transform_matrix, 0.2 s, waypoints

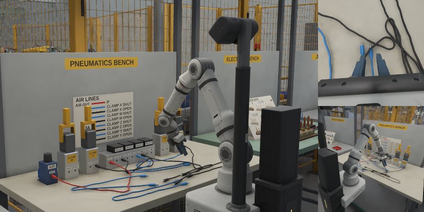R 519 -153 77, -10 -49 -87, -98 18 1, 24. Base. Camera -955 1321 633, 74 -65 -15, -66 -75 0
matrix: -0.150 -0.984 -0.100 0.519 -0.853 0.180 -0.490 -0.153 0.500 0.012 -0.866 0.077; gripper: 0.024
base: 0.000 0.000 0.000

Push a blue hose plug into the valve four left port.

matrix: -0.164 -0.983 -0.085 0.516 -0.889 0.184 -0.420 -0.159 0.429 0.006 -0.903 0.058
